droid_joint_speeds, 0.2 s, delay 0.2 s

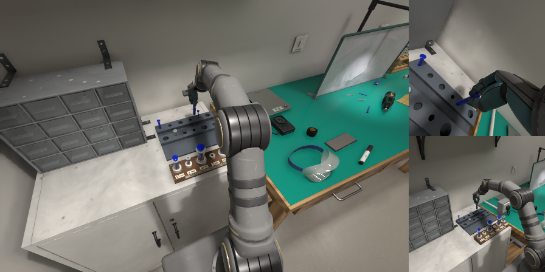R joints 14 29 1 75 12 39 -20, 623 -100 132, 2 -1 -100, 100 -1 2, 4, tips 13 31 104, 20 46 105, 5 49 105. Torso joints 537. Base. Head -24 46. Camera 14 126 603, 63 -28 -72, -41 -91 0

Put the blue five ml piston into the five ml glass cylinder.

[0.41, -0.68, 0.01, 0.78, 0.43, 0.01, -0.67, 1.00, 0.000, 0.000, 0.000, 0.000, 0.000, 0.000, 0.000, 0.000, 0.000, 0.000, 0.000, 0.000, 0.00, 0.00, 0.00]
